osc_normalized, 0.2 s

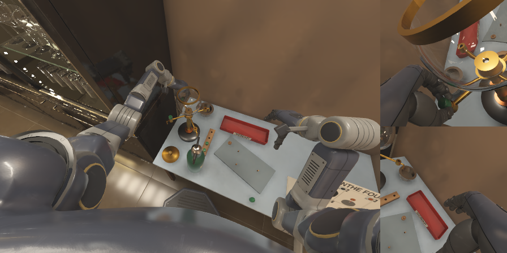R 403 -232 425, 0 0 -100, 98 20 0, 96, tips 15 -12 123, 21 106 124, 4 106 125, -13 107 122, -28 104 102. L 640 173 248, 0 -2 -100, -40 92 -2, 11, tips 14 -31 124, 23 -55 125, 5 -60 125, -10 -43 56, -22 -42 51. Base. Head 12 60. Camera 101 14 885, 49 10 -87, 21 -98 0

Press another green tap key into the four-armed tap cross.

[-0.002, 0.001, 0.001, 0.000, 0.000, 0.000, -1.00, 0.000, 0.000, 0.000, 0.000, 0.000, 0.000, 0.000, 0.000, 0.000, 0.000, 0.000, 0.000, 0.000, 0.000, 0.000, 0.000, 0.000, -0.003, 0.000, 0.000, 0.000, 0.75, -0.003, 0.097, 0.029, 0.010, -0.051, 0.016, -0.006, -0.058, 0.023, 0.000, 0.000, 0.000, 0.000, 0.000, 0.000, 0.000, 0.000, 0.000, 0.000, 0.000]
